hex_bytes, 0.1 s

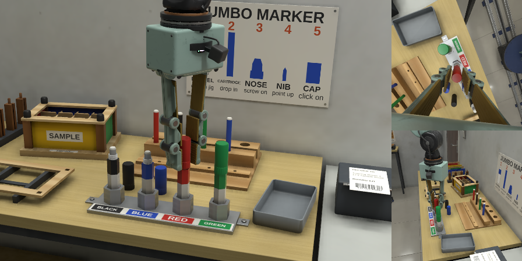R -14 379 948, 0 100 0, -73 0 -68, 33. Camera 508, 1 33 94, 100 -2 0

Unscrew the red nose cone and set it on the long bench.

8017FF8008018009F7CF6
